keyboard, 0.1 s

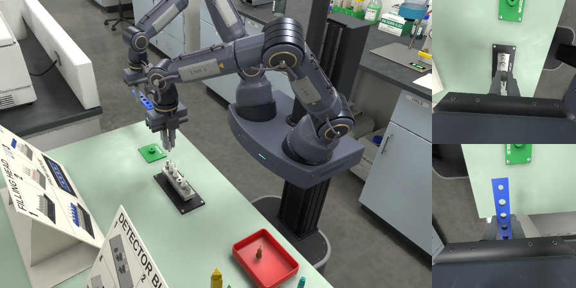R -253 646 1108, 0 100 0, -83 0 -56, 25. L -126 629 816, 0 100 0, 83 0 56, 11. Base. Camera 778, 1 61 79, 100 -2 0

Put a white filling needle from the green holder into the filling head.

R> x25 L> d11 f7 s17 x11
